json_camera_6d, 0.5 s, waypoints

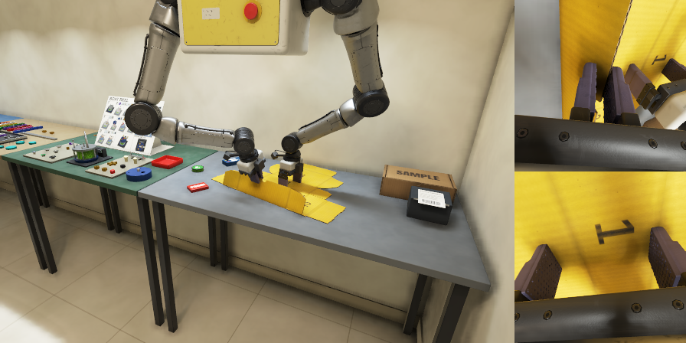R 136 47 1215, -2 93 37, 64 -27 72, 94. L -3 22 1115, 25 73 64, 58 -64 50, 12. Base. Camera 503, 2 -93 -37
{"right": {"position": [0.136, 0.047, 1.215], "rotation": [-0.771, -0.246, 0.587, 0.636, -0.274, 0.721], "gripper": 0.094}, "left": {"position": [-0.003, 0.022, 1.115], "rotation": [-0.773, -0.246, 0.585, 0.583, -0.638, 0.502], "gripper": 0.012}, "base": [0.000, 0.000, 0.000]}

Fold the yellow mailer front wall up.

{"right": {"position": [0.136, 0.057, 1.219], "rotation": [-0.772, -0.247, 0.586, 0.636, -0.277, 0.720], "gripper": 0.094}, "left": {"position": [-0.026, 0.039, 1.092], "rotation": [-0.772, -0.243, 0.587, 0.619, -0.494, 0.610], "gripper": 0.000}, "base": [0.000, 0.000, 0.000]}
